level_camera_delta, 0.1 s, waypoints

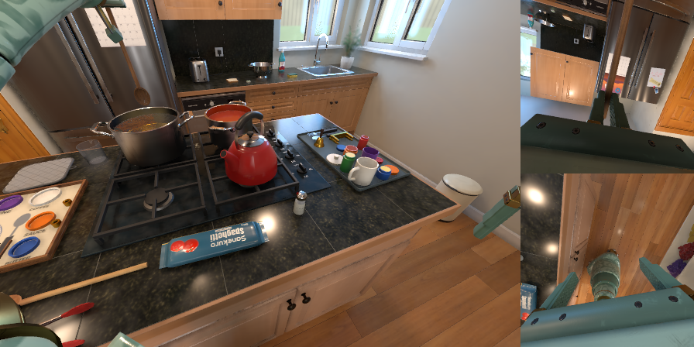R 403 265 144, 0 100 0, 76 0 -65, 110. L -408 -31 677, -36 13 92, -93 -1 -37, 11. Base. Head 21 39. Camera 504, 0 63 78, 100 0 0

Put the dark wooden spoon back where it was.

R500500500500500499500 L500500500500500500490 B500500500
